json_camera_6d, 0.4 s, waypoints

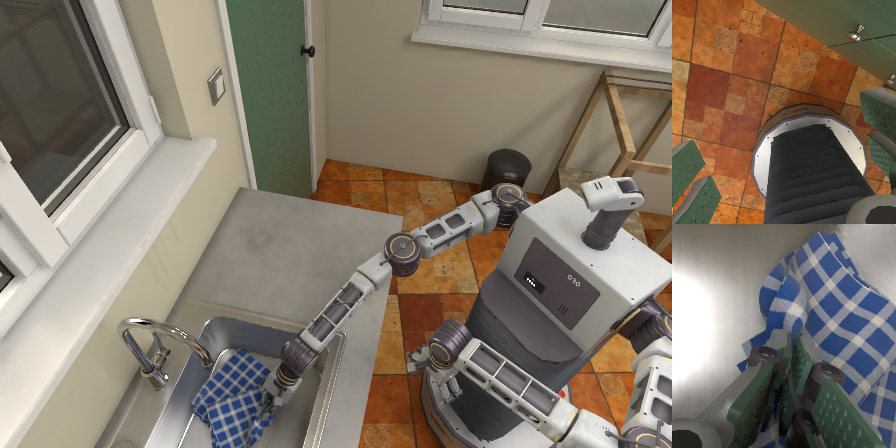R -199 524 1274, -45 78 42, -82 -56 15, 5. L 249 410 1178, -2 65 76, -54 -65 54, 112. Camera 2090, 1 -66 -75
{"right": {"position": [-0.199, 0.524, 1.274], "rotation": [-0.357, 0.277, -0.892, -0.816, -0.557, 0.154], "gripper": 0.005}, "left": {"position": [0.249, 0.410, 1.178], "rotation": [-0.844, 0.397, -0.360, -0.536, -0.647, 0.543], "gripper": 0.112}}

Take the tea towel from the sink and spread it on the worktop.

{"right": {"position": [-0.152, 0.402, 1.194], "rotation": [-0.416, 0.239, -0.877, -0.792, -0.569, 0.221], "gripper": 0.000}, "left": {"position": [0.241, 0.387, 1.163], "rotation": [-0.686, 0.587, -0.430, -0.714, -0.656, 0.245], "gripper": 0.112}}
